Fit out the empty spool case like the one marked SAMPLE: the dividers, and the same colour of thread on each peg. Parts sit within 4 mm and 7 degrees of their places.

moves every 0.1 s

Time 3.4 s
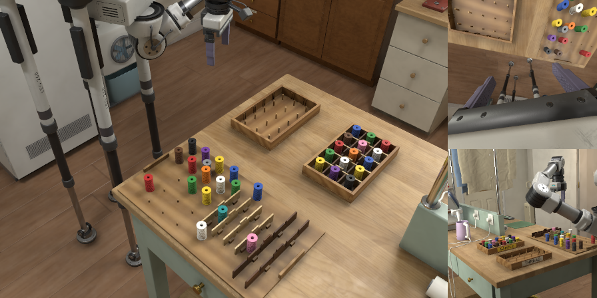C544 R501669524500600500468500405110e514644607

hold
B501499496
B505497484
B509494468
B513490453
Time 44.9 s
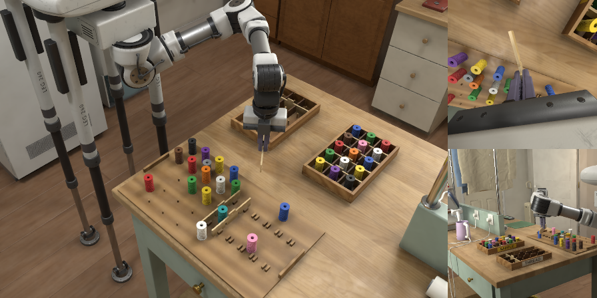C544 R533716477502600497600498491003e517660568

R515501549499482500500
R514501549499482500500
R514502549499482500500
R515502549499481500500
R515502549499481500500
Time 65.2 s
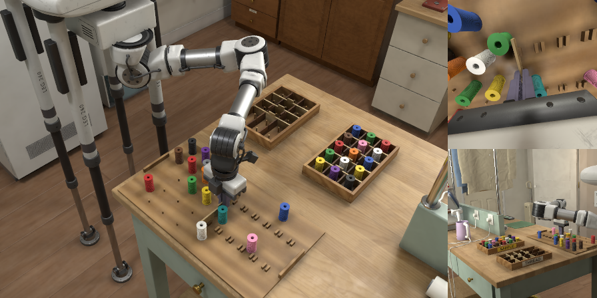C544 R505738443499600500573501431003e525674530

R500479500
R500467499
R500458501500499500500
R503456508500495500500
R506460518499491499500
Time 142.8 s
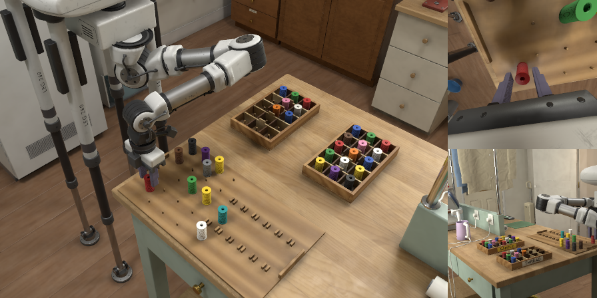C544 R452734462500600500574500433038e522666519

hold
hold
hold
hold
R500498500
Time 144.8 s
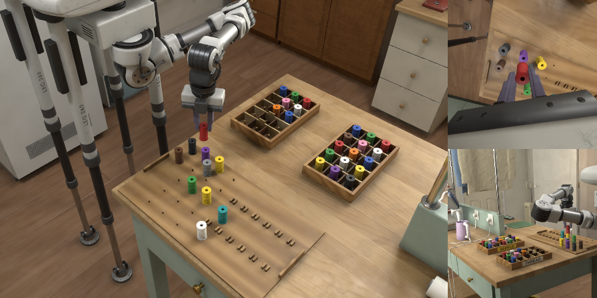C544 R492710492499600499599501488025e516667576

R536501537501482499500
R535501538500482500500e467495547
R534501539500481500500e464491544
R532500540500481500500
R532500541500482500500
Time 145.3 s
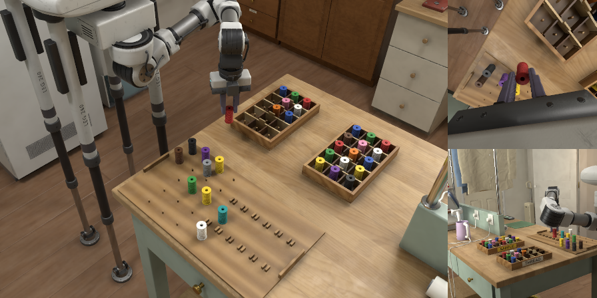C544 R510710513499600499597501522025e500668599

R532501542501482500500
R531501541501482499500e469494524
R531501541501482499500e467485521
R531500542501481499500e472490517
R532500542500481500500e479499513
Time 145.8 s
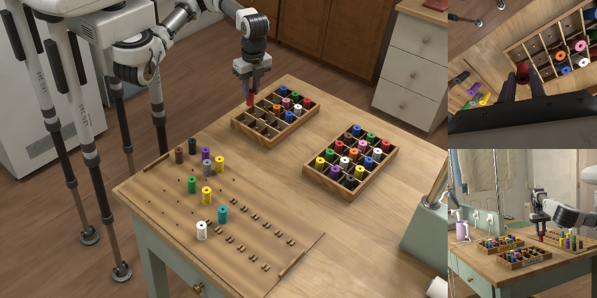C544 R527711535500600499584500554025e485666612

R531502541500482500500
R529508538501483500500
R525515534501485499500
R517521522500490499500
R508521510
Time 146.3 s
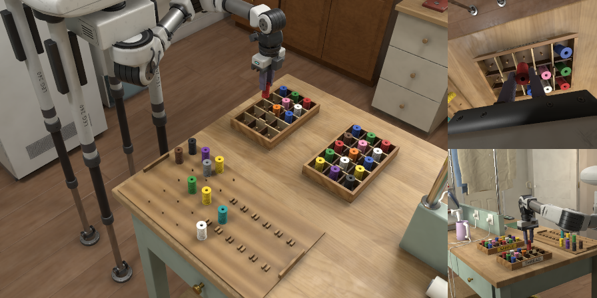C544 R540718551500600499568501573025e479669616

R502513502500499500500
R500505500
hold
hold
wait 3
R499499499
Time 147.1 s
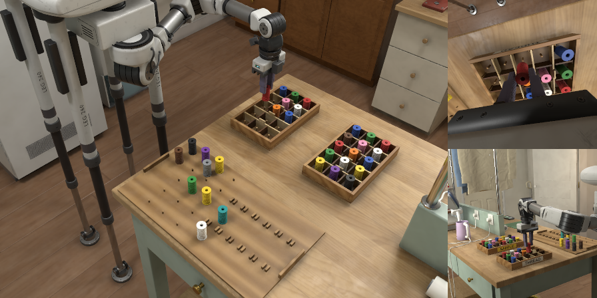C544 R540720551500600499568501573025e479671617

hold
hold
hold
R500509501
R500518502
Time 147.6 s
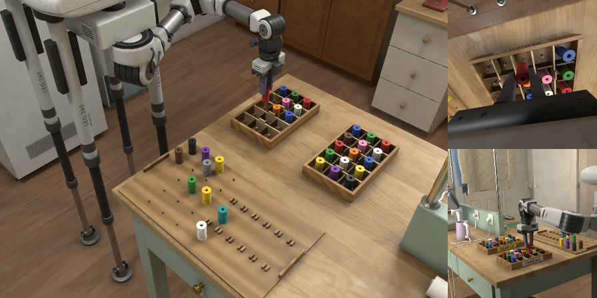C544 R540722551500600499568501573025e479672617

R499520502500500499500
R499518502
R499515501
R500514500
R500514500
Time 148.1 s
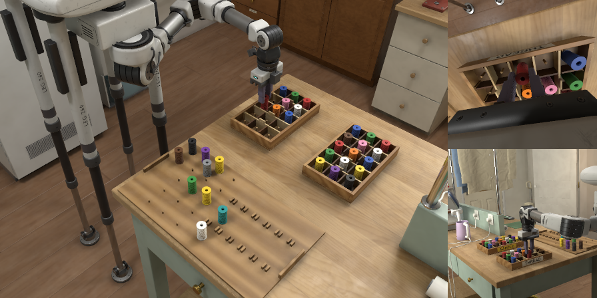C544 R539731552501600499568500573025e478676618

R500514500
R500509500
hold
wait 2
R500500500501500500510
hold
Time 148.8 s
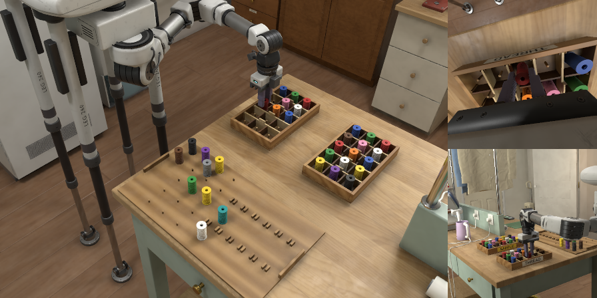C544 R539734552501600500568500573025e478678618

hold
hold
hold
hold
R500494500
R500484500
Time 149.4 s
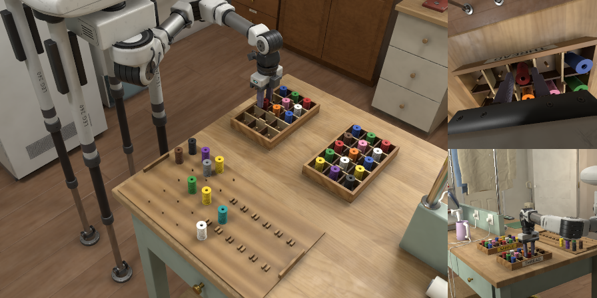C544 R539733552501600500568500573035e478677618

R498474496499503500503
R494468487499508500500
R490474479500513500500
R486486473500517500500
R484496470500519501500
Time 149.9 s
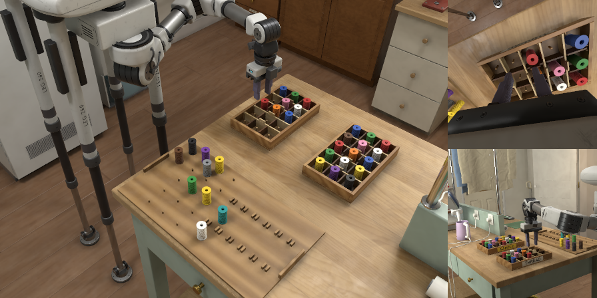C544 R535721544501600499580500560038e481671616

R484500469500519501500
R484501468500519500500
R484500468500519500500
R484500469500519500500
R484500470500519500500
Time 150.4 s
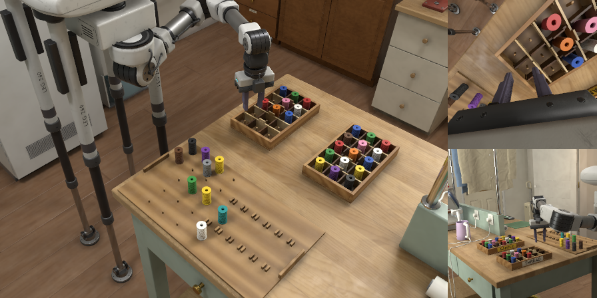C544 R527721527501600500596499529038e490671609

R483500469500519501500
R483500469500519501500
R484500469499519500500
R484500469499520500500
R484500469500519500500
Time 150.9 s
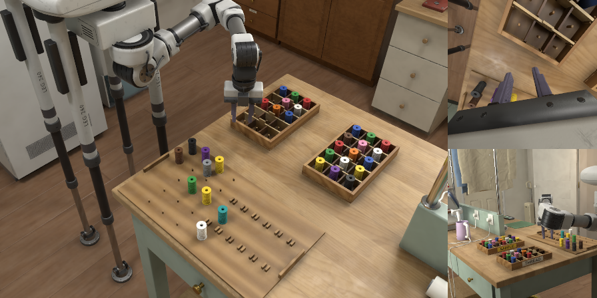C544 R518721511500600500600500493038e501671599

R484500469500519500500
R484500470500519500500
R484500470500519501500
R484500469500519501500
R484500469499519500500
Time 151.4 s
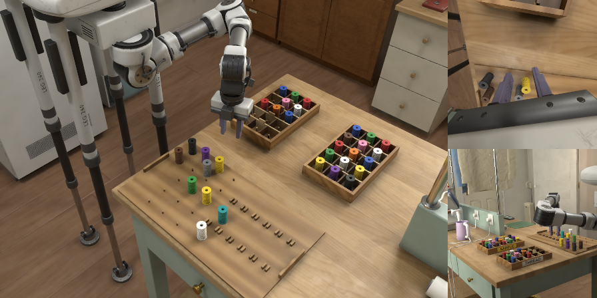C544 R509721495499600500591501459038e513670584

R484501469499519500500
R484502469500520500500
R487507474500516500500
R491515483499511500500
R495516492499506500500
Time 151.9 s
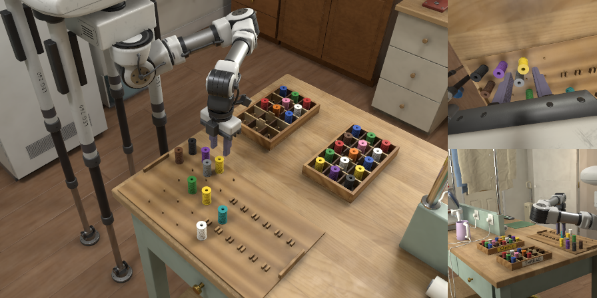C544 R502724481500600500575500434038e520672569

hold
hold
R500500500
hold
R501504500
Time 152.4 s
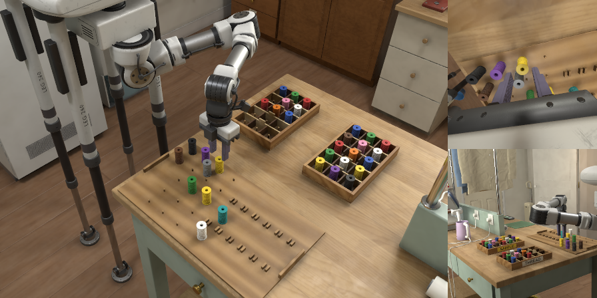C544 R502727480500600499574500432038e521673568

R501511501
R501517501
R501519501
R500514500
hold
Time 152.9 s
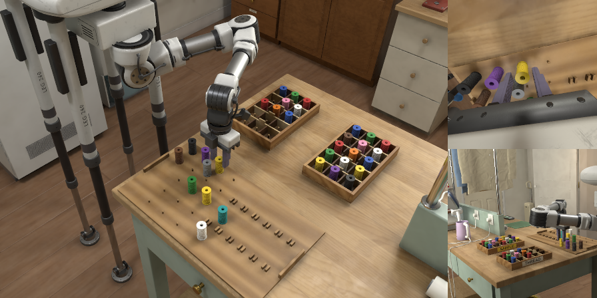C544 R502734480500600499574500432038e521676569

R500501500
R500500500500500500462
hold
hold
hold
hold
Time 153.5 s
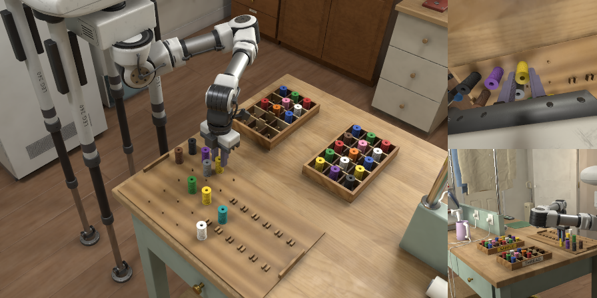C544 R502734480500600499574500432025e521677569

hold
R500498500
R500490500
R500479500
R500465500
R502456501
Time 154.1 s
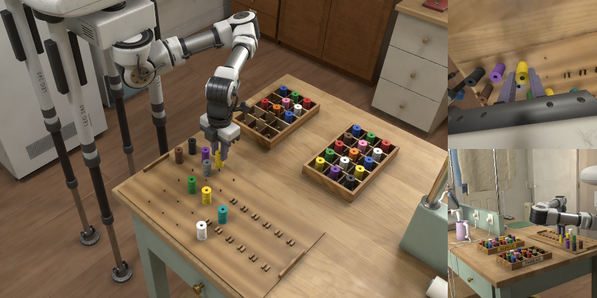C544 R502726480500600499574500432025e520672569

R509455508
R518461517
R529476527
R537491534e482496535
R541500538e479497537
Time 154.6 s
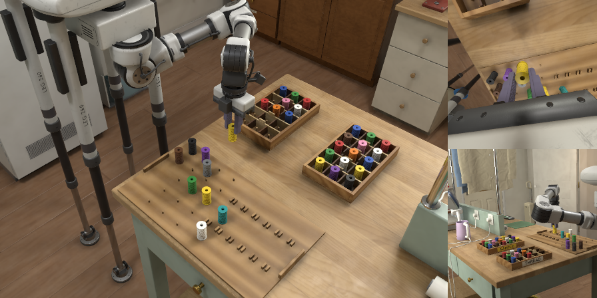C544 R513710491499600499574500432025e514667580

R542502539
R541503539
R542502538e481495524
R541502539e481491521
R540502539e486500517
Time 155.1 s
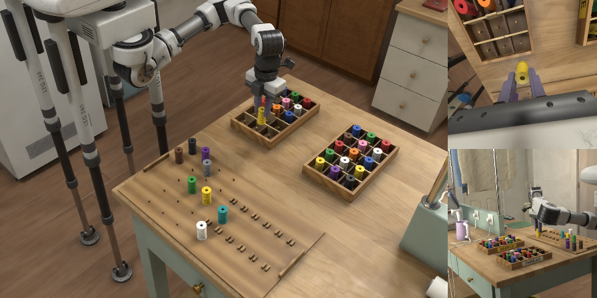C544 R535711511499600499574500432025e504667594

R538509536e492511513
R534516531e495511509
R522521519e497512507
R510521509
R502514502
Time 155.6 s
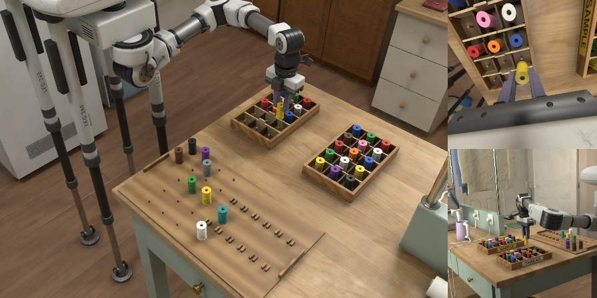C544 R550719525499600499574500432025e502673599

R500505500
hold
hold
R500506500
R500513501
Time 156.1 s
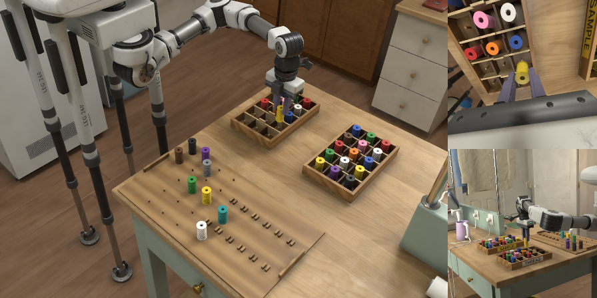C544 R550722525499600500574500432025e502674600

R500518501
R500518501
R500515501501500500500
R500512501
R500511500
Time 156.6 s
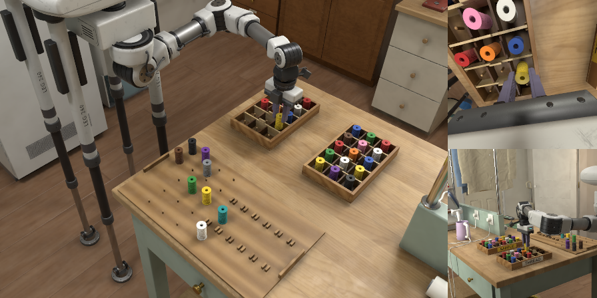C544 R550730525499600500574501432025e502678600

R500511500
R500512500
R500511500
R500507500
hold
hold
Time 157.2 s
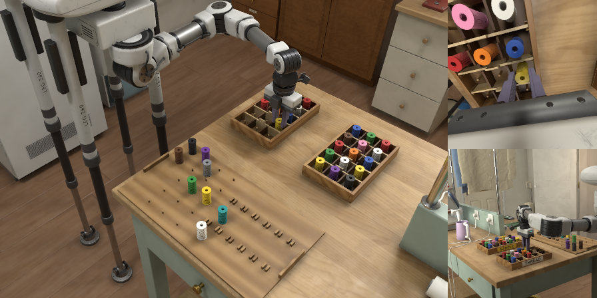C544 R550734525500600500574500432025e502680601

R500502500500500500510
hold
hold
hold
hold
R500499500
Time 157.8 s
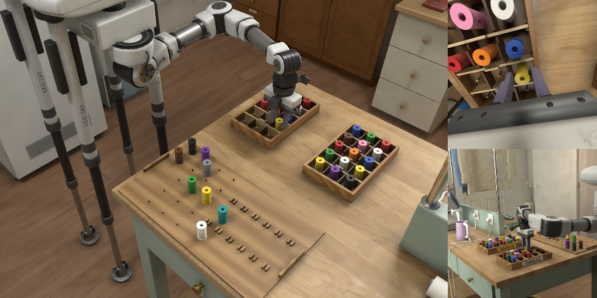C544 R550735525500600500574500432035e502681601

R500494500
R500485500
R498475495500500500503
R493467487
R487471476
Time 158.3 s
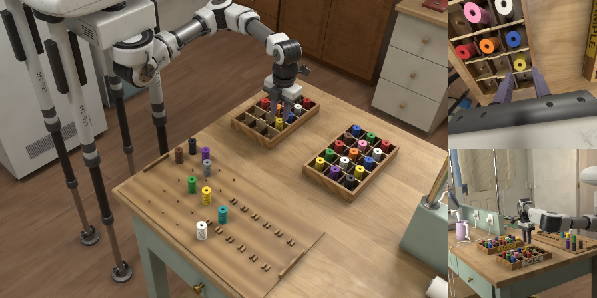C544 R548723522500600500574500432038e502676599

R480484464
R475496455
R474500452
R474501453
R474500453
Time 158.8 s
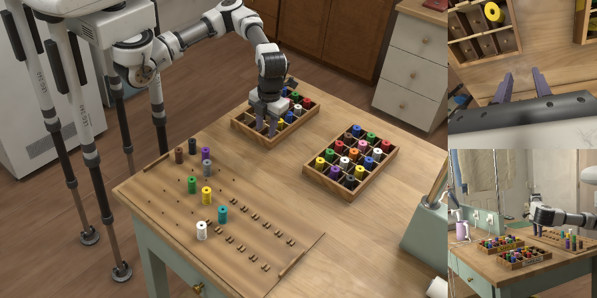C544 R535721498500600501574501432038e511671586

R473500453
R473500452
R474500453
R475500453
R474500453
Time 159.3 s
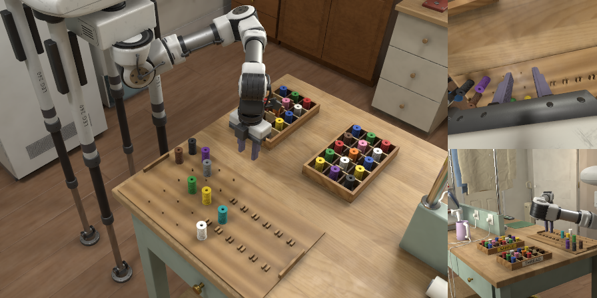C544 R521721473500600501574501432038e520667565

R474500453
R474500453
R474500453
R474500453499500500500
R474499453
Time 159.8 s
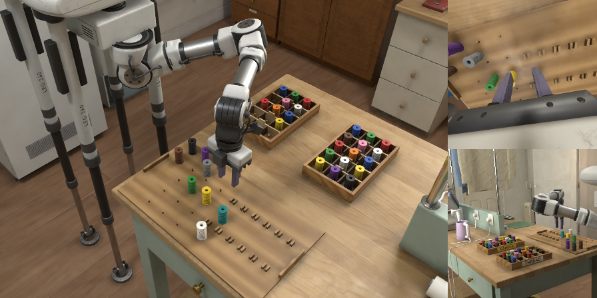C544 R507721448499600500574501432038e524665539

R474499453
R474500453
R474501453
R475503455
R480508465
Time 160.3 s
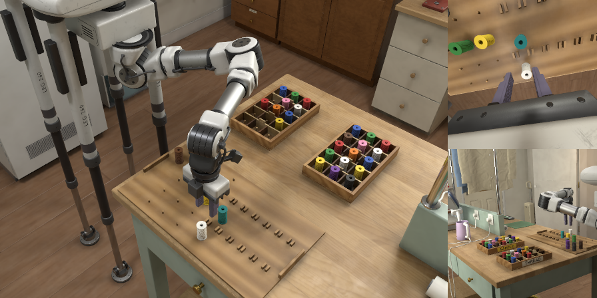C544 R493722424499600501574501432038e519664512

R488515479
R496515491
hold
R500501500
R500500501
